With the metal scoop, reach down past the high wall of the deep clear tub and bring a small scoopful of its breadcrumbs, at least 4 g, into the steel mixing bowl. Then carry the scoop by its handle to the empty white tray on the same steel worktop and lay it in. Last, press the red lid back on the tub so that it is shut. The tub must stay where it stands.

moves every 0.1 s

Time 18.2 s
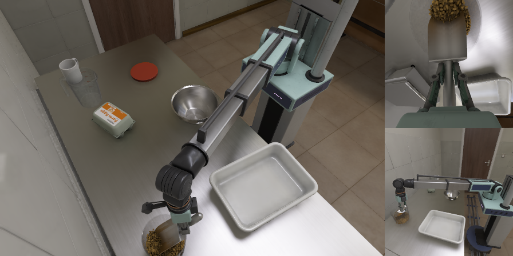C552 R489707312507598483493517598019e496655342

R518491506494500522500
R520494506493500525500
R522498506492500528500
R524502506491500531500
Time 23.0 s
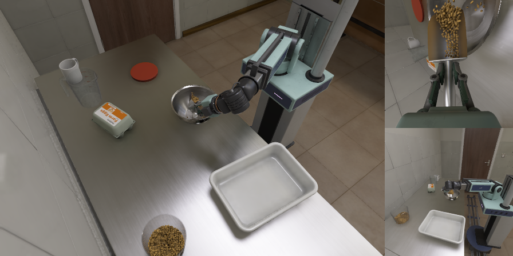C552 R497705428436564543543576451019e546671425

R500500511492526536500
R505500510495524538500
R511500508496522540500
R516500506497519541500
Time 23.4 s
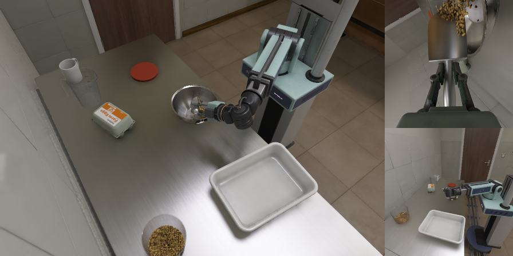C552 R499705432428536559493581442019e551682421

R521501504496516542500
R524501503497513541500
R519501501498508530500
hold
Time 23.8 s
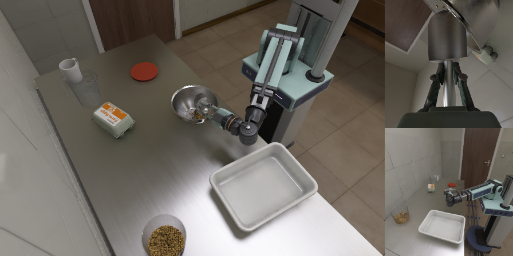C552 R506706432428507569453568444019e557697416

R503500500
hold
hold
hold
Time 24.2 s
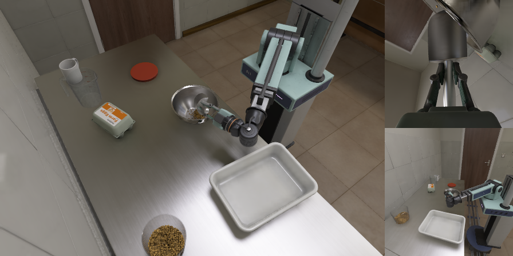C552 R506706432428506569451567444019e557699416

hold
R493492496505496487500
R487484491510492474500
R484478487514488465500
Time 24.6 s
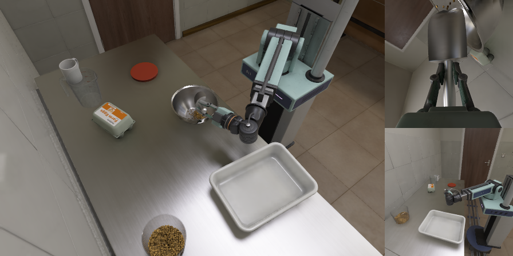C552 R504703431426514566466577446019e556695416

R486477486515484463500
R491480486515481463500
R496484486515479464500
R502489481517476467500
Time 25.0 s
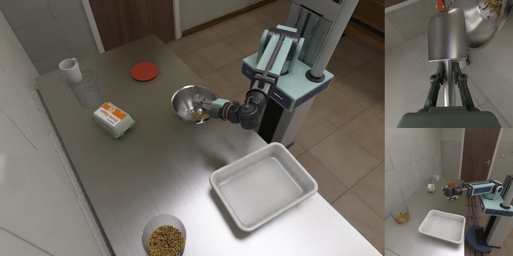C552 R501696426425537555513590457019e554679417

R508495476518474470500
R514501469520471473500
R520506464520469475500
R525510460521468477500
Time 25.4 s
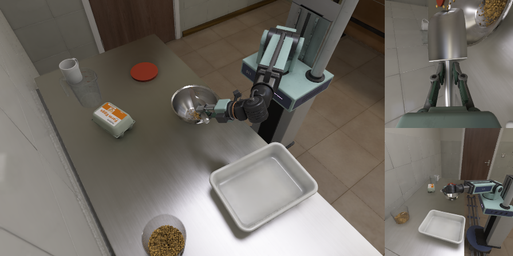C552 R505697416423551539551585488019e558671417

R528512458522467480500
R531513457523466482500
R533514457523465483500
R536514458522465484500
